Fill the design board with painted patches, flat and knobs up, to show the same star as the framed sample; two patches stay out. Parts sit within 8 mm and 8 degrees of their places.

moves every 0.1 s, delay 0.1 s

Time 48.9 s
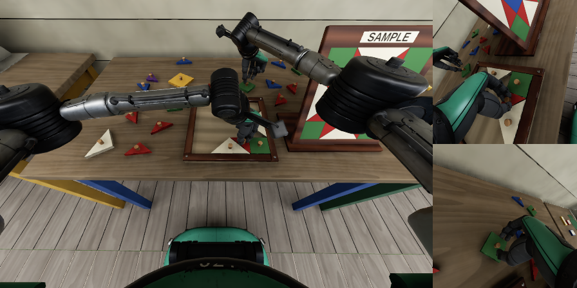C557 R536590391500600500565500576021t515528624i524564626m506565625r490541566l478539559e559539295 L523591311494599491433490426006t514466624i523444626m506445626r490458559l479460553e424546290 E500544

R499512501t500504500i500494500m500495500 Lt500502500i500497500m500497500
R500506500t500504500i500494500m500495500 L500501499t500503500i500497500m500497500
Rt500504500i500494500m500495500 L500499499t500505500i500492500m500491500r500500501
Rt500505500i500493500m500495500 L500491499t501509500i500487500m500485500r500501503l500500502
Rt499500500i500493499m500495500 L499481500t501506500i500486500m500485500r500502503
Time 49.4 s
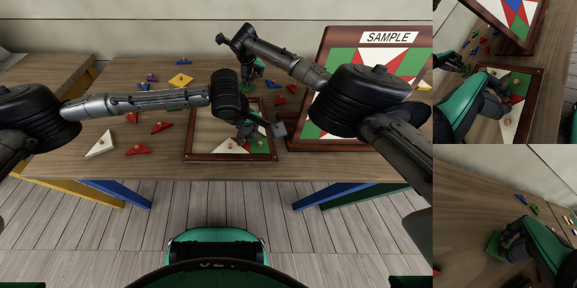C557 R536594391500600500565500576009t515533625i524556626m506558625r490541566l478539559e558540295 L523591311494599491433490426016t514470624i523439625m506439625r490458560l478460555e424545291 E500544

Rm500495500 L493475503501500499500i500494500m500494500r500502503l500500503e493486501
Rt500504499i499497499m500499499 L484477506502501499500i501500500m500501500r500500502
Rt501509498i498497499m500498498r500500498l501500499 L467485511503503498500r500500502
R500501499t501510498i498496499r500500497l501500497 L452492515503504498500l500500501
R500494500m500497498 L438498520502505498500i500501500r500500502
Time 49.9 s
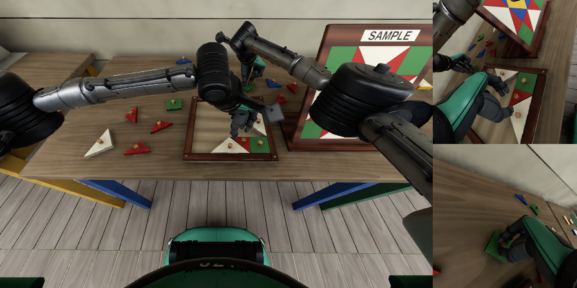C557 R535593391500600500565500576005t515534625i524553626m506556625r490541565l479539559e558540295 L514581314496600495431493428029t515475624i524431625m506431625r490460564l478460558e412541286 E500544

R500486499i499495498m500496498r500500497 L432499522502506498500l501501502e445495461
R500478494500497500500t501507498r500500497l501500498 L429499523502506498500
R500475487500493500500t501506499i499496499m499497499l500501498 L430498522503506498500
R500474476500486500500t501506498i499497499r500501498e548492495 L432499522502505498500
R500476466499480500500t501507498i499496499m499496499r500501498l500501499e558493489 L434500522501505499500
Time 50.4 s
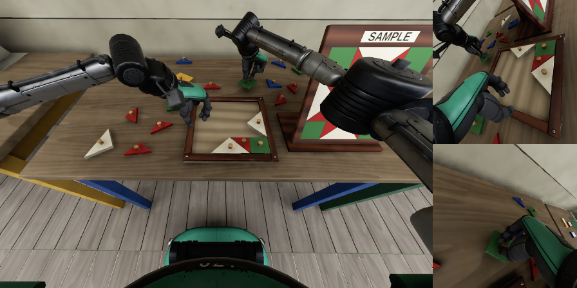C557 R535585388500600500561500580005t515535625i524553626m506556625r490541561l479540555e569537295 L481581325499600499424499435029t515475624i524432625m506431625r490460566l479461560e388539265 E500544

R500484454499474500500t501508498i499495498l500501499e565497482 L434500522501506500500
R500492446499469500500i499498499r500501498l500501498e564502475 L432500522500506500500
R499498444499468501500t501509497e558504471 L430501523500506500500
R499499448499471501500r500501498e547503472 L430502523500506500500
R498504459498477500500e533503477 L435508521500506500500
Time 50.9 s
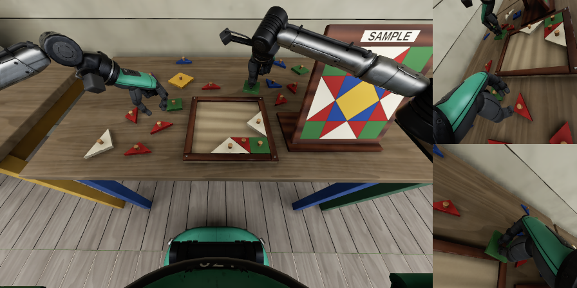C557 R535580365500600501518499598003t514534625i523550625m506555625r490542558l478541553e598537283 L446582336500600500418500442029t515475624i524432625m506431625r490460566l479461560e381537253 E500544

R499508471498483500500e522503483 L441513520500505500500
R499508484499490501500 L455517515501504501500
Rt502508498i501500500 L469518510
Rt501507498i501501500r500500501 L485512505500501501500
R500499500499500500500l500500501 L494505502
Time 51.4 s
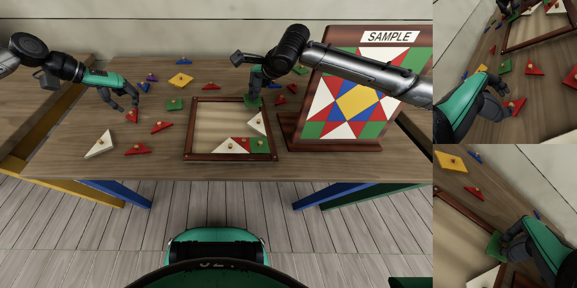C557 R535582354500600501497499600004t514534625i524550625m506555625r490542558l478541552e605538278 L423589344500600500415500448029t515475624i524432625m506431625r490460566l479461560e381539253 E500544

Rr500499501
Rr500499501
hold
R500501500500501500500
R500505500499505499500
R499508501498507498500
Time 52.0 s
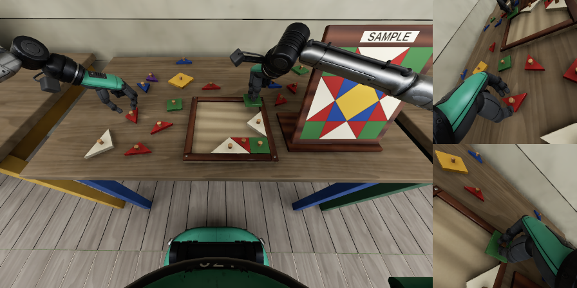C557 R535583354500600500498500600004t514534624i524550625m506555625r490541559l478541553e604539279 L422589344500600500415500448029t515475624i524432625m506431625r490460566l479461560e381539253 E500544

R499510501498505499500
R499511500
R500511499500501500500
R500509500
R502507501
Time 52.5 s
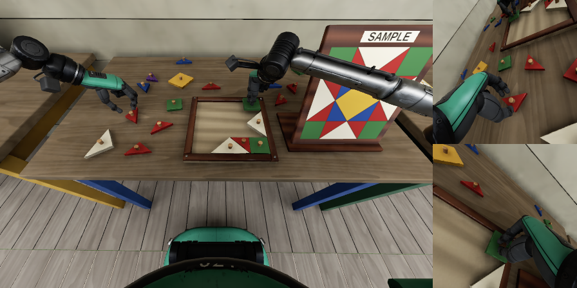C557 R534588354501600497505503600004t514534624i524550625m506555625r490541559l478541553e602541280 L422589344500600500415500448029t515475624i524432625m506431625r490460566l479461560e381539253 E500544

R504506502
R504504502
R503503501
hold
hold
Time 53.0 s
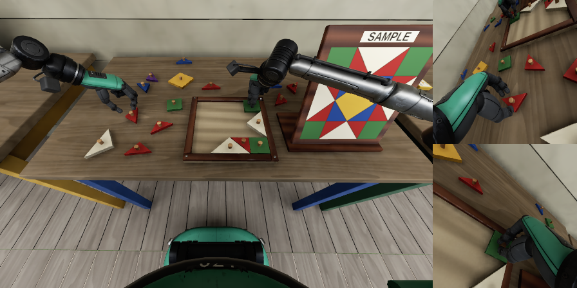C557 R536590355501600498505502600004t515533625i524550625m506555625r490541559l478541553e603541279 L422589344500600500415500448029t515475624i524432625m506431625r490460566l479461560e381539253 E500544

L501507501t500498500i500501500m500502500
R501501500t501503499m500499499 L502514501t500495500i500504500m500505500
Rt500499500m500501500 L502516500t500495500
Rt500499500 L501512500t500495500i500504500m500505500
Rt500498500i500503501m500502500 L501506500t500496500i500504500m500505500
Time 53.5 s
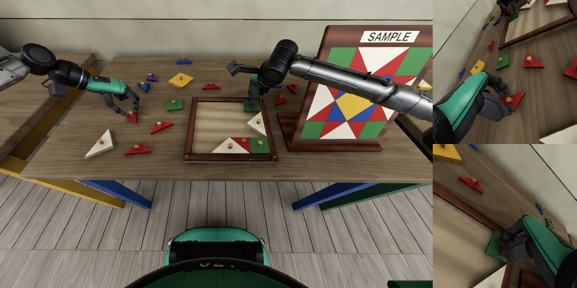C557 R536590355501600498505502600005t515533624i524549625m506556625r490541559l478541553e603541279 L423594344500600500415500448020t515471624i524435625m506436625r490460566l479461560e382541253 E500544

R501500500t500497500i501505501m500503500 L501502500t500496500i500504500m500505500
R501491500t500495500i501508501m500505500 Lt500496500i500504500m500505500
R500482501t500490500i500517500m500510500r500500502l501499502 Lt500495500i500505500m500505500
R496476504t501492500i499523497m500510500r500500503l501498503 Lt500495500m500505500
R490477507t501497500i499511498r500500504l500499502 Lt500495500i500505500m500506500
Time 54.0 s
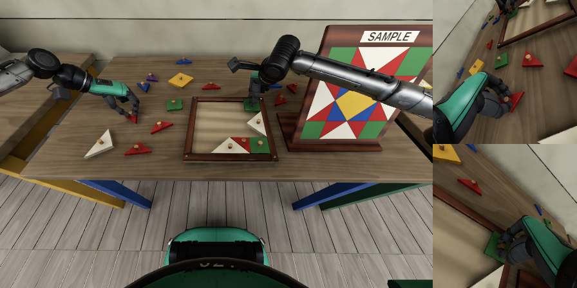C557 R536586356501600498505502600021t514525625i524559627m506563625r490541560l479540554e602540280 L423595344500600500415500448008t515465625i524441625m506443626r490460566l479461560e381541253 E500544

R482473513501500500500t500502500i500506499m501503500l500500502e483488514 Lt500498499i500501500m500501499
R476468519502500501500l500500502e476485518 L500498500t500494498i499502499m500502498r500500499l500500499
R469461524r500500502e468482521 L500492500t500492497i499503499m500502498r500500497l500500497
R467458526l500500502 L501484499t500492497m500504498
R464456528501500500500 L507478498i499504499r500500497
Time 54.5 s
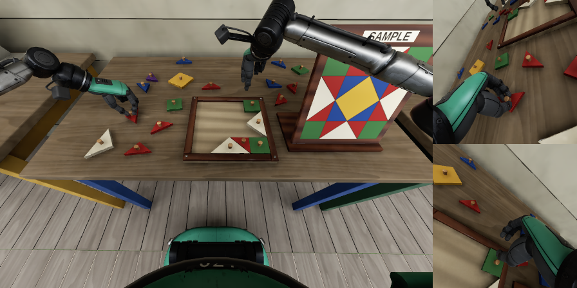C557 R525570364500600499505501600028t515525625i524569625m507568625r490541564l478539558e589532289 L423593344500600500415500448005t515463624i524442626m506444625r490460564l479461558e381540253 E500544

R464458528r500499501 L516476496500498500500r500500497l501500498
R465462527l501500501 L533475493500495500500l501499498
R468469525r500499501 L548476489500493500500t501493498r500500497l500499498e500492502
R473478521 L564484486500492500500r500500497l500500498e503494508
R480486516 L572493485500490500500e507499514
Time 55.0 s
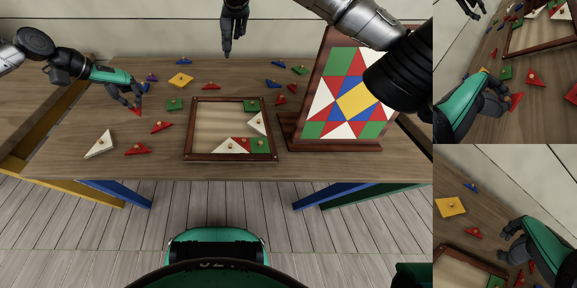C557 R507552377500600499505501600028t515525625i524569625m507568625r490540566l479539559e564523295 L438582341500600500419500442005t515463624i524442626m506445625r491460560l479460555e382537254 E500544

R490493509 L577499483500489500500i499504498m500503499r499499498l500499498e513502523
R497497504 L577499483500489500500
L577500483500489499500
L577500484500489499500
L577500484500489500500t500493498r500498499
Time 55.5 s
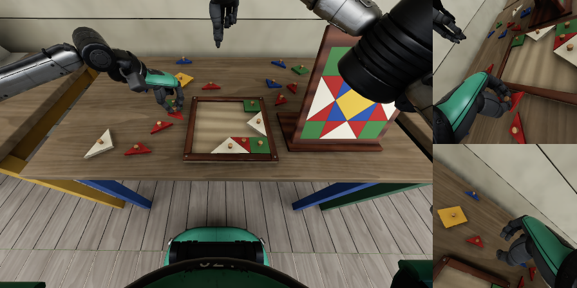C557 R503549381500600500505500600028t515525625i524569625m507568625r490540566l479539559e559521295 L476581333500600500430500428005t516463624i524442625m506445625r490459558l478459553e391539269 E500544

L577499484500489500500e548503545
L577499483500489500500e556501543
L575500483500489500500e562501538
L571500485500490500500e564502531
L563501486500491499500e561501523
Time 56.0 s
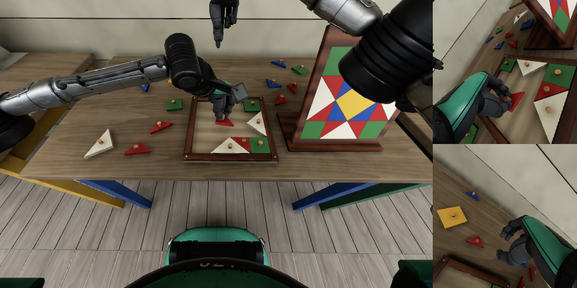C557 R503550381500600500505500600028t515525625i524569625m507568625r490540566l479539559e560522295 L514581325499600500445499417005t515463624i524442625m506445625r490458557l478459553e420541290 E500544

L548504489500493499500
L533506493501495500500
L516505496501497500500
L506502498
hold
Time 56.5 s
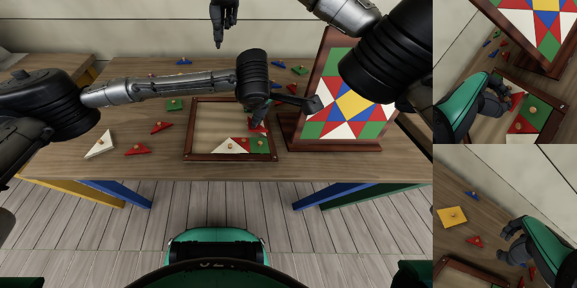C557 R503550381500600500505500600028t515525625i524569625m507568625r490540566l479539559e559522295 L532583321500600500453500412005t515463624i524442625m506445625r490458557l478459553e435542294 E500544

hold
R500499500
L500502500500499500500
L499506501499497501500
L499510501499496501500
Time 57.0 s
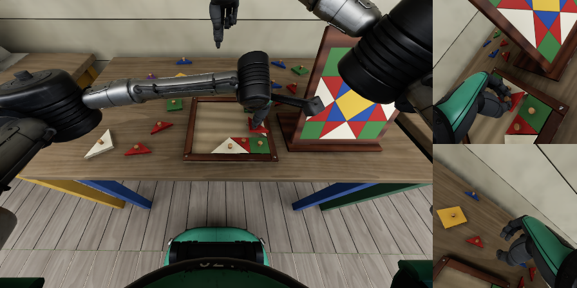C557 R503550381500600500505500600028t515525625i524569625m507568625r490540566l479539559e559522295 L532584321499600500455499411005t515463624i524442625m506445625r490458557l478459553e436542294 E500544

L499512501
L500512500
L500510500
L501508499
L502507498
